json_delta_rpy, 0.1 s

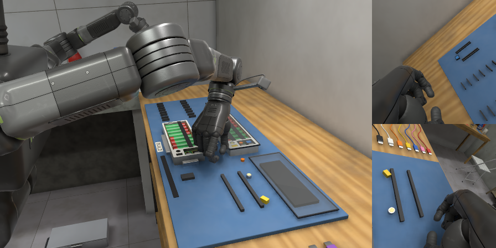R 515 -93 41, 3 -7 -100, -68 -74 3, 9, tips 18 30 106, 18 64 108, 6 43 74, -10 40 66, -21 39 60. L 459 457 164, 0 0 -100, -100 4 0, 8, tips 17 -30 106, 18 -64 108, 7 -43 74, -9 -40 66, -22 -39 59. Base. Camera 330 -665 407, 17 90 -41, 98 -21 -5

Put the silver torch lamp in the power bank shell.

{"right": {"position": {"x": 4.3, "y": -5.3, "z": -0.1}, "rotation": {"roll": 0.2, "pitch": 0.5, "yaw": 3.9}, "grip": 0.10}}
